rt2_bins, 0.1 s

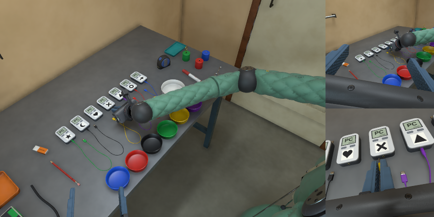R 905 363 27, 83 17 -53, 20 -98 0, 5. L 499 633 264, 88 -47 -7, -47 -82 -34, 110. Camera 207 656 869, 50 -42 -76, -64 -77 -1

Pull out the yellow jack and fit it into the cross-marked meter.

0 129 126 125 128 128 128 255 128 128 128 128 128 128 0
